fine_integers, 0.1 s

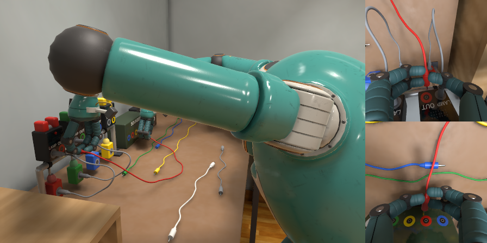R 558 -271 32, 11 1 -99, -6 100 0, 3, tips 0 -11 129, 12 9 130, -12 9 130. L 562 143 135, 11 18 -98, 6 98 19, 3, tips 0 11 129, 12 -9 129, -12 -9 131. Base. Camera 147 709 414, 25 -92 -29, -97 -26 0
55770,-27086,3163,-886,30280,121,259,0,-1059,12881,1151,900,12965,-1152,922,13030,56193,14255,13496,994,30249,2797,324,0,1121,12895,1151,-895,12934,-1152,-931,13080,0,0,0

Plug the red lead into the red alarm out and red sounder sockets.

56237,-27076,3161,-1525,30437,92,0,0,384,11865,1151,-149,12324,-1151,-456,12218,56589,14192,13660,1128,30237,2790,0,0,-306,11947,1152,210,12307,-1151,452,12313,4,1,0
